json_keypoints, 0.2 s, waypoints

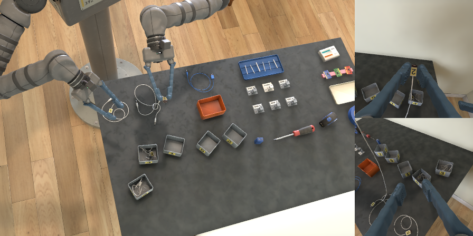R 517 -207 1067, 70 33 -63, 43 -90 0, 36. L 613 -67 1200, 82 -39 -41, -43 -90 0, 13. Camera 941 -390 2226, -22 28 -93, 60 80 10
{"right": {"points": [433.3, -247.4, 1143.2, 505.1, -182.1, 1067.2, 529.2, -232.7, 1067.2]}, "left": {"points": [514.1, -20.0, 1248.1, 606.0, -82.1, 1199.5, 620.1, -52.6, 1199.5]}}

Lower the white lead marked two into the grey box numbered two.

{"right": {"points": [448.6, -189.6, 1132.0, 509.7, -114.9, 1055.3, 540.8, -161.5, 1055.2]}, "left": {"points": [518.4, -7.5, 1310.1, 607.2, -78.4, 1269.0, 621.5, -55.3, 1269.1]}}
